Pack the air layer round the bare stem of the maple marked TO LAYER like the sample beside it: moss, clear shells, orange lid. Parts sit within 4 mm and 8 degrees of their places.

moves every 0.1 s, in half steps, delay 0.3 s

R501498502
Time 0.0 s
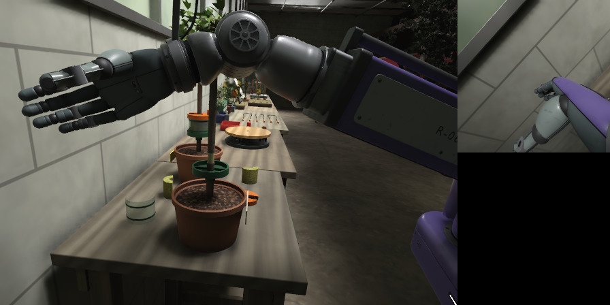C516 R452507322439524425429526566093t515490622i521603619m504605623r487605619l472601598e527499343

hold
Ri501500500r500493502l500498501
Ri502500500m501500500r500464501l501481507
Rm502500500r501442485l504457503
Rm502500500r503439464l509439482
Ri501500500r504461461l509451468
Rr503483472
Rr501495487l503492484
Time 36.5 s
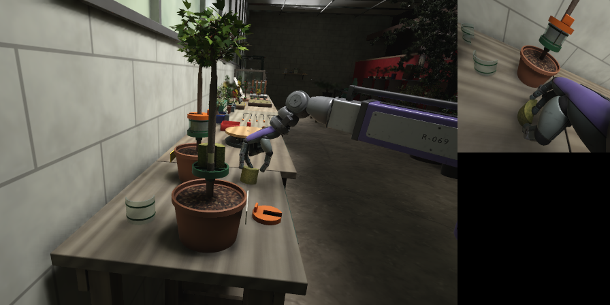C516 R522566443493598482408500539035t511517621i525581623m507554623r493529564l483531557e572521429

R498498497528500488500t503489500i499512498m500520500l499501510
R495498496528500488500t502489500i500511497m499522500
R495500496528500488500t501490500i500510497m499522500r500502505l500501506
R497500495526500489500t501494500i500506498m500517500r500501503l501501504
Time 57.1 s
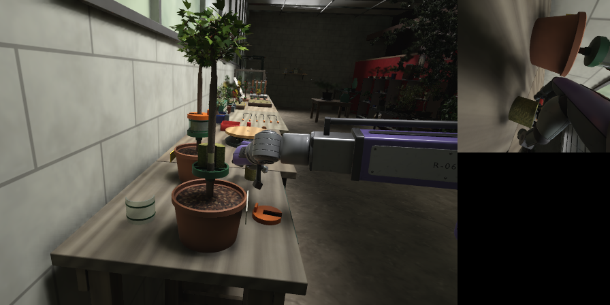C516 R523571453544555571415500553041t515506622i515589622m506537587r492532579l482532570e550539396

hold
Rt500503500i500497501
Rt500504500i500495501
hold
Ri500495501
Ri500495500
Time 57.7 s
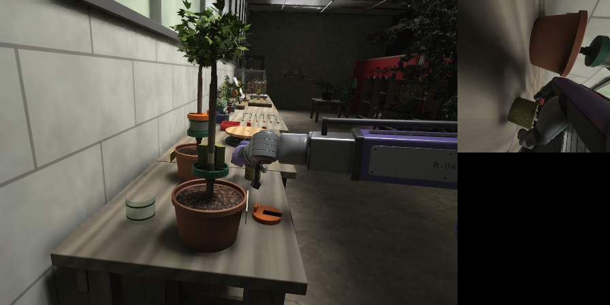C516 R523571453545555571416500554041t515506622i515588622m506537587r492532579l482532570e548539396

Rt500501500
Rt500502500
Rt500503500i500496500
Rt500504500i500494500
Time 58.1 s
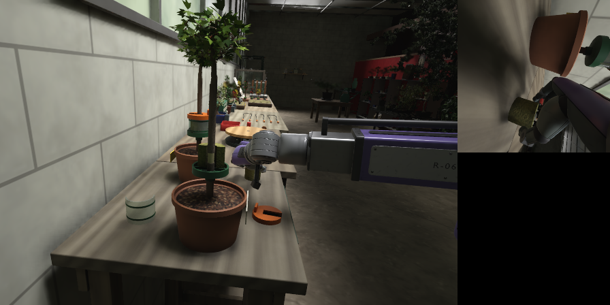C516 R523571453545555571416500554034t515510622i515582623m506537587r492532579l482532570e548539396

Rt500504500
Rt500504500i500495500
Rt500504499i500497500m500500499r500500499
Rt501508498i501492499m500499496r500499496l501500498
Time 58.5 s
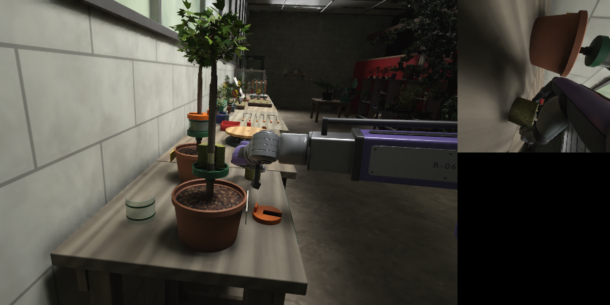C516 R523571453545555571416500554029t515513622i515577623m506537587r492532579l482532570e548539396

Rt501513498i501488499m500498496l502499496
Rt501512498m500498496r500499496
Rt501513498i501487498m500498496r500499496l502499496
Rm500498496r500499496l501499496
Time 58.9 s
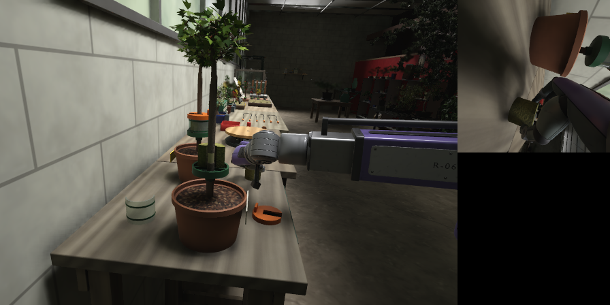C516 R523571453545555571416500554026t515514622i515575623m507536586r492531578l482532570e548539396

Rm500499496r500499496l501499496
Ri501488499m500499496r500499496l501499496
Rt501514498m500499496r500499496l501500497
R503494501m500499496r500499496l500500497
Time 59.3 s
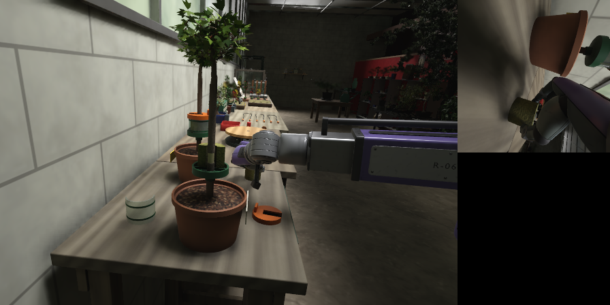C516 R523571453545555571416500554024t515514622i515574623m507534581r492530573l484531564e548539396

R503488501m500499496r500499496
R503478501m500499496r500499496l500500498
R500472500
R500480500m500500497r500500497l500501499
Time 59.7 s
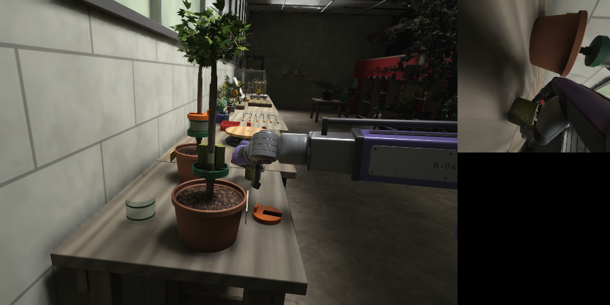C516 R523571453545555571416500554024t515515622i515574623m507533576r492529569l484530560e549539396

hold
R503498501
Rr500501498
hold
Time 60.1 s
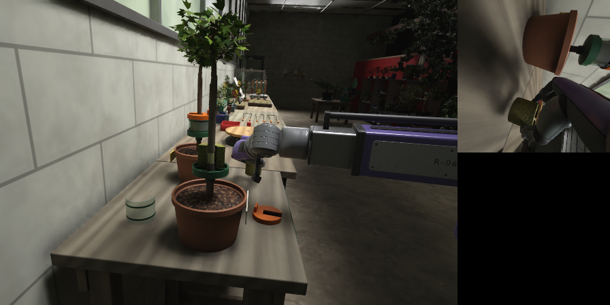C516 R523567453545555571416500554023t515515622i515574623m507532572r492528566l483530557e548535396

R500492493
R499484478
R497472455
R497460435
R494448418498500501500
R494444406
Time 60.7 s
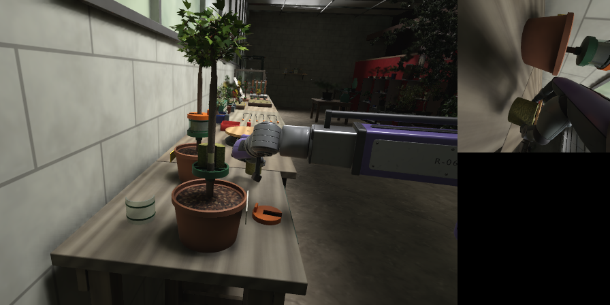C516 R522566451545555571416500553023t515515622i515574623m507532570r492529564l483531557e549534394

R495442399
R495444399
R496444396
R496444396500498500500
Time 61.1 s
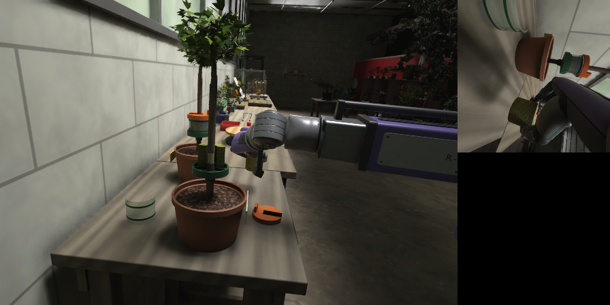C516 R521556435544555570415500553023t515515622i515574623m507532570r492529564l483531557e548526382

R498446397
R498446397502496499500
R497448395503494501500
R496450394503492501500
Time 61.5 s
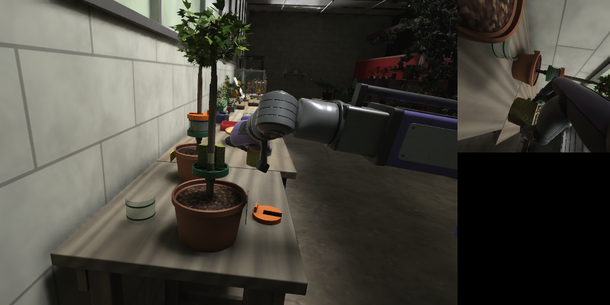C516 R520545414544555571415500553023t515515622i515574623m507532570r492529564l483531557e548517365

R496454394500492500500
R494458393500490500500
R487462394500488500500
R480468394502486499500
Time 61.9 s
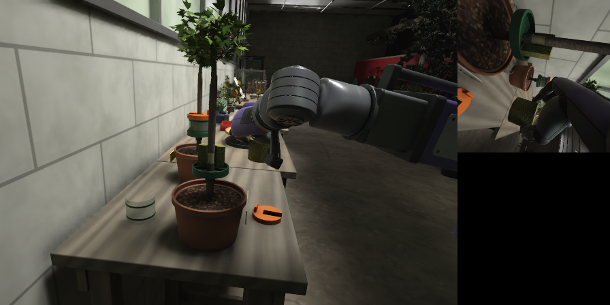C516 R519535393540555574413498549023t515515622i515574623m507532570r492529564l483531557e548510347

R462480402502486499500
R438494416502484499500
R420506445501486497500
R411510478499486498500
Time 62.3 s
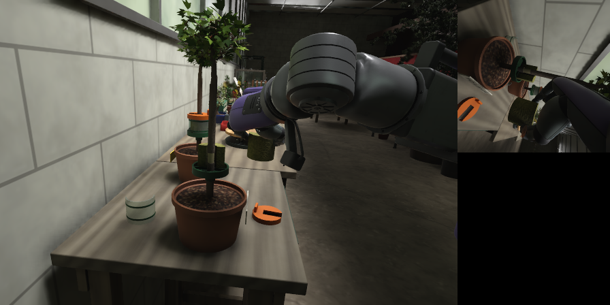C516 R516527371534554577409498542023t515515622i515574623m507532570r492529564l483531557e548504330

R421512504500490500500
R441510513500494500500
R465506511500496500500
R486502508
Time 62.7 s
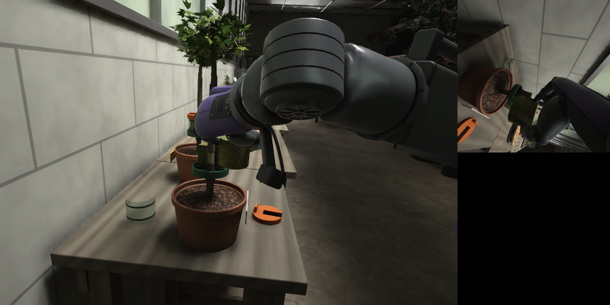C516 R501528358527553581405499532023t515515622i515574623m507532570r492529564l483531557e537503319

hold
R502498503
hold
hold
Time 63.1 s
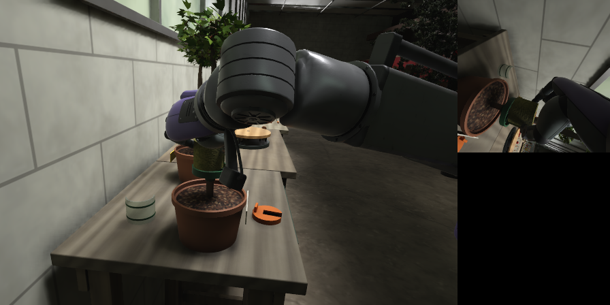C516 R492529360525553581404499530023t515515622i515574623m507532570r492529564l483531557e530505321

hold
hold
R501496502t500513498r499500498
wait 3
R503500510498500501500
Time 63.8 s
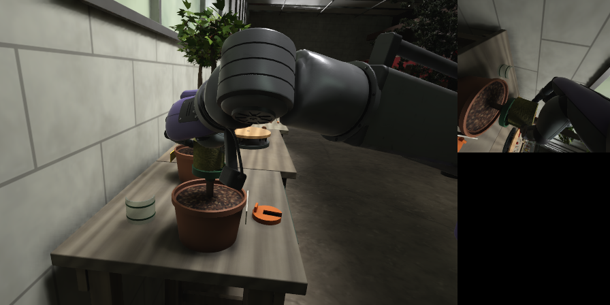C516 R492529360524553581404499529023t515515622i515574623m507532570r492529564l483531557e530505321

R504502519
R505504529498498501500
R504506535
R504506535
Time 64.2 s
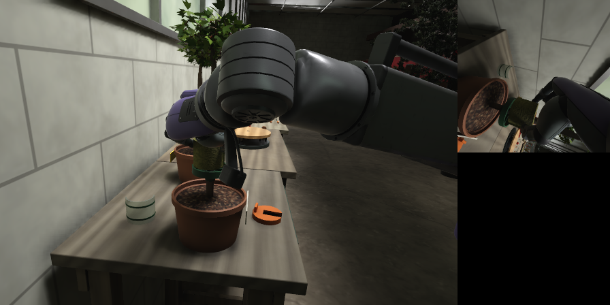C516 R492529361524553581404499529023t514515622i515574623m507532570r492529564l483531557e530505322

R504506530
R503508521
R504512514
R502514508
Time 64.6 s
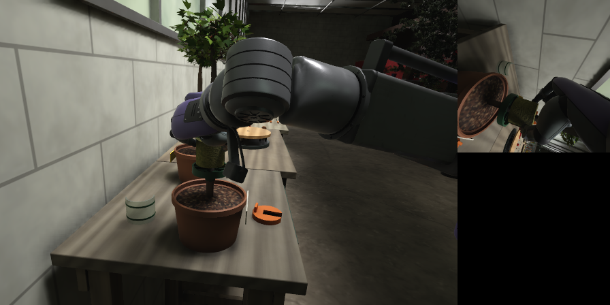C516 R492531368524554581404499529023t514515622i515574623m507532570r492529564l483531557e532506327

R503514505
R502510503
R502506503
R502502503
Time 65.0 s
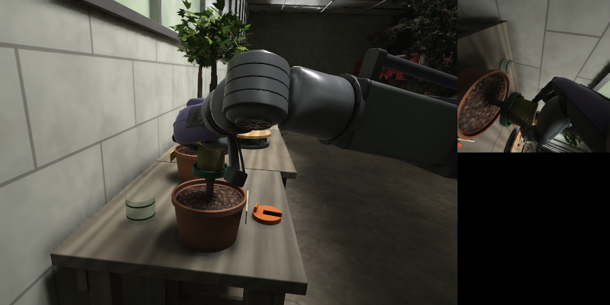C516 R492534370523554581404499528023t514515622i515574623m507532570r492529564l483531557e532508330

hold
hold
hold
R502498499t501507499i501493499r500500499
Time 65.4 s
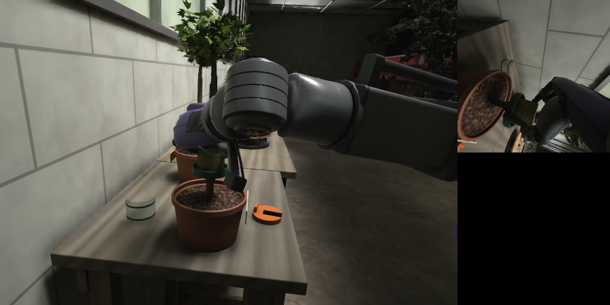C516 R493535370524554581404499529023t514515622i515574623m507532570r492529564l483531557e532509330

Rt499500500i500501500r500500501l499500500
Rt500499500r499500500l499500500
Rr500500499l501500500
Rt500499500i500501500r500500499l501500500
Rt500499500
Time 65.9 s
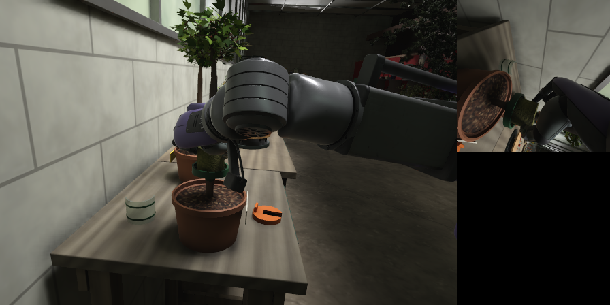C516 R492535370523554581404499528024t514514622i515575623m507532570r492529564l482531557e532509330

R502498499t500495500i500505500m500500501r500500501l500500501
R501496495t501493500i500509500m500501508r500501507l500499505
R501492481t501491500i500511499m500502511r500501506l500501510
R499488466t501490500i500511499m499503512l500500506
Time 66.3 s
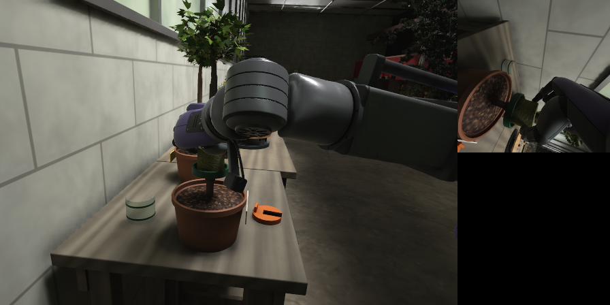C516 R492535370523554581404499528027t514513622i515577623m507532570r492529564l482531556e532509330

R502482451t500489500i500510498m499503509r499502507l500501505
R511476443498500501500t500489500i500510498r499501507
R543466454496498505500i500508498r500500505
R577460474494494506500t500497500m500501501r500501503l500501505
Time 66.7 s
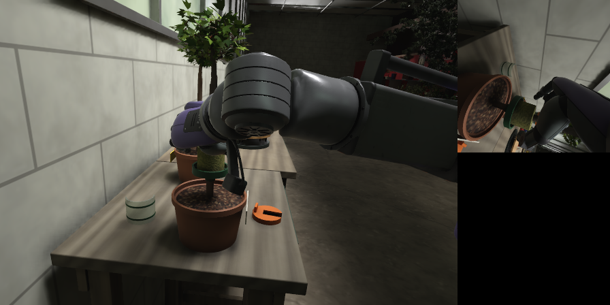C516 R492534365523554581404499528046t515501622i515590622m506534582r492530571l482531564e532508326

R601462504491494508500t500501500m500501501l500501505
R602474533488494507500t500503500
R586490568486496508500
R562502591486496508500
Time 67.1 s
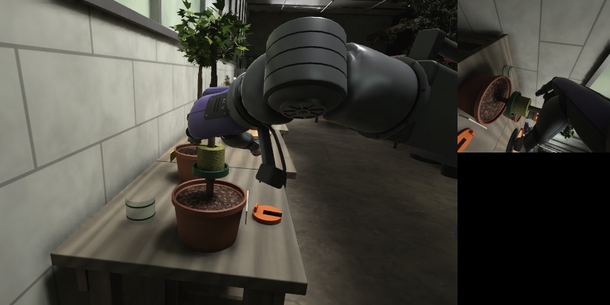C516 R502527357519557580403497526060t515493622i515599620m506536586r491531577l482532568e540503320

R526512605483496507500
R499516609482494508500
R472522604479490512500
R454526596477486516500
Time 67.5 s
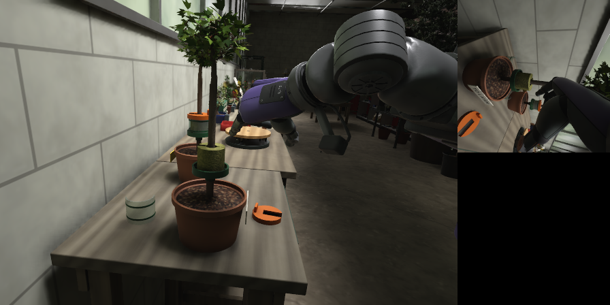C516 R517526370513565575403493523057t515495622i515599620m506536587r491532579l482532570e560500333

R440528576474482519500
R434528554475478521500
R430522536476476523500
R429520520476474523500
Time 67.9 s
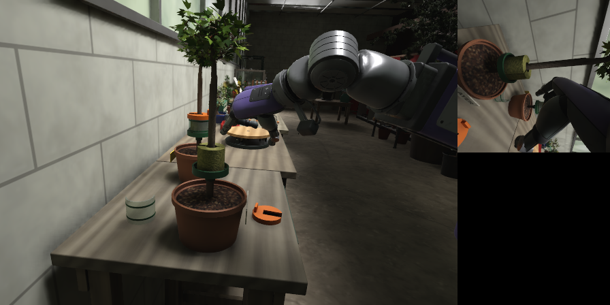C516 R510531390502577564402488517057t515495622i515599620m506536587r491532579l482532570e562501354

R428516511475474524500
R431514505473476525500
R434512501472478523500
R436512498470480520500
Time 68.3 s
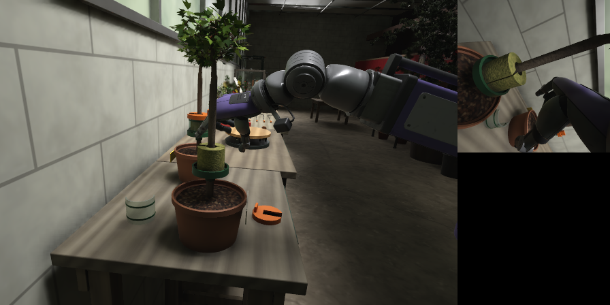C516 R496537396481585549403476504057t515495622i515599620m506536587r491532579l482532570e558505369

R440514496469480518500
R444516495465480516500
R449516495464482509500
R453518495464482505500
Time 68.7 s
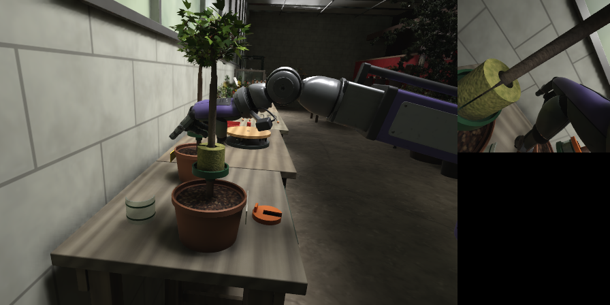C516 R482539395463588528408462496057t515495622i515600620m506536587r491532579l482532570e552509380

R455520494463480500500
R459522496465480495500
R462522499466480489500
R465524499468480484500
